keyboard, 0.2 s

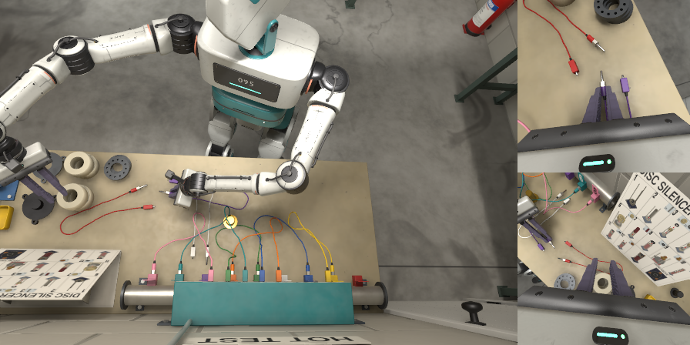R -516 952 234, 24 90 -36, -82 -1 -57, 30. L -222 1196 309, -47 88 9, 18 0 98, 12. Base. Camera 1214, 9 94 32, 100 -9 0

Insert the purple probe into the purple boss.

L> a1 r31 x3
